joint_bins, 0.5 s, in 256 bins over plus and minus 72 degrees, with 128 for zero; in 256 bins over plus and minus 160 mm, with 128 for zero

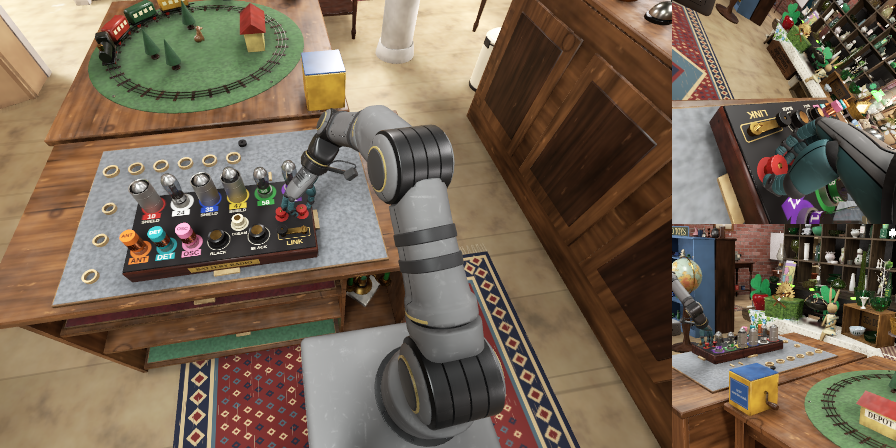R joints -3 50 7 77 32 68 -123, 491 160 84, 1 0 -100, -42 91 0, 24, tips 13 21 104, 18 58 105, 3 57 105. Torso joints 520. Base. Head -9 56. Camera 10 148 724, 55 -8 -83, -15 -99 0

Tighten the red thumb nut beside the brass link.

131 121 128 141 136 114 137 21 128 132 127 128 125 127 128 126 127 128 128 128 128 128 128
